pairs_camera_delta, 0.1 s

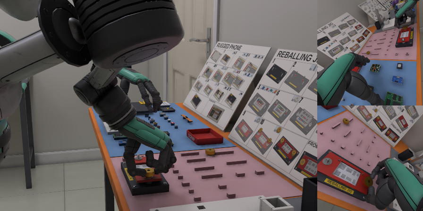R -17 145 763, -1 97 22, 98 -3 19, 7, tips 10 31 106, 18 62 107, 7 43 68, -10 41 60, -21 40 55. L -65 13 1098, 7 99 -8, -79 10 60, 96, tips 15 12 123, 21 -106 124, 4 -106 125, -13 -107 122, -28 -104 102. Base. Camera 335, 0 -98 -21

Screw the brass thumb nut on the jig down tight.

R: position x=-3 y=+0 z=+2 rotation rx=-0.5 ry=+16.4 rz=+3.3 grip=-7 thumb thumb_x=+10 thumb_y=+16 thumb_z=-8 index index_x=+3 index_y=-16 index_z=-9 middle middle_x=+0 middle_y=+0 middle_z=-3 ring ring_x=+0 ring_y=+1 ring_z=-3 little little_x=+0 little_y=+0 little_z=-2 | L: position x=+0 y=+0 z=+1 rotation rx=-0.1 ry=+0.0 rz=-0.1
